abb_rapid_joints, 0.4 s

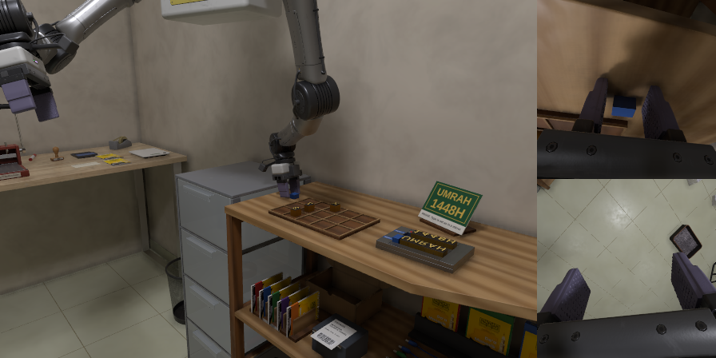R joints 46 21 -59 90 -120 82 -80, 517 -33 1203, 0 35 -94, 72 65 24, 94. L joints -7 12 -124 71 -8 -77 -155, -203 109 877, 5 20 -98, -97 23 0, 42. Torso joints 717. Camera 889 738 1260, -81 -53 -26, -55 84 0
T_ROB_R: MoveAbsJ [45.5,20.8,-58.9,90.1,-119.7,82.3,-79.7], vmax, fine, tool0;
T_ROB_R: g_MoveTo 94.0;
T_ROB_L: MoveAbsJ [-6.9,11.8,-124.5,70.8,-8.0,-76.5,-154.8], vmax, fine, tool0;
T_ROB_L: g_MoveTo 41.6;
Set_torso [716.8];

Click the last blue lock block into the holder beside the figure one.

T_ROB_L: MoveAbsJ [-7.0,11.8,-124.5,70.7,-8.0,-76.4,-154.7], vmax, fine, tool0;
T_ROB_L: g_MoveTo 1.6;
